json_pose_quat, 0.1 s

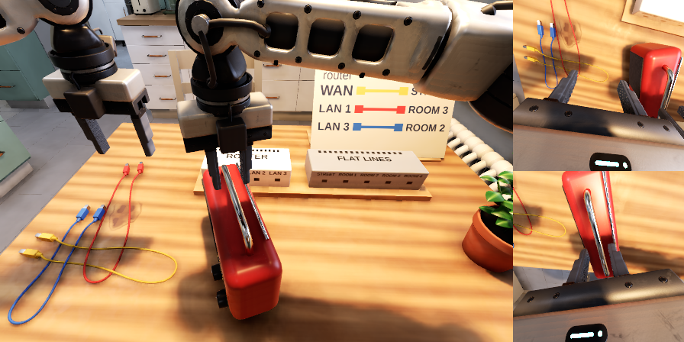R 392 71 977, 0 0 -100, 38 -92 0, 34. L 433 255 995, 4 1 -100, 2 -100 -1, 70. Base. Camera 124 7 1223, 76 7 -65, 9 -100 0
{"right": {"position": [0.392, 0.071, 0.977], "rotation": [0.001, -0.981, -0.194, 0.002], "gripper": 0.034}, "left": {"position": [0.433, 0.255, 0.995], "rotation": [0.006, -1.000, -0.012, -0.018], "gripper": 0.070}, "base": [0.000, 0.000, 0.000]}

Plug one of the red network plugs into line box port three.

{"right": {"position": [0.392, 0.071, 0.954], "rotation": [0.002, -0.981, -0.194, 0.001]}, "left": {"position": [0.466, 0.285, 0.968], "rotation": [0.014, -0.998, -0.034, -0.057], "gripper": 0.030}}
